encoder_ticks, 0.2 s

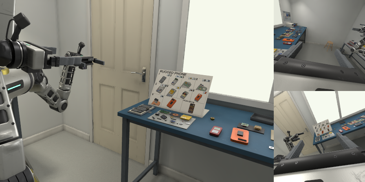R joints 59 23 3 142 -103 91 34, 334 -93 442, 55 83 -7, 82 -55 -16, 110. L joints 7 41 63 130 -70 87 -13, 316 342 362, 77 -64 -7, -64 -77 -1, 110. Torso joints 409. Base. Camera 565 -679 500, -2 97 -26, 100 3 4
2715,2304,2086,3662,878,3079,2430,110,2122,2512,2764,3532,1252,3034,1895,110,409,0,0,2048

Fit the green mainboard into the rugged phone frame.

2717,2304,2084,3660,877,3078,2430,110,2122,2512,2763,3531,1252,3034,1894,110,409,23,1,2081
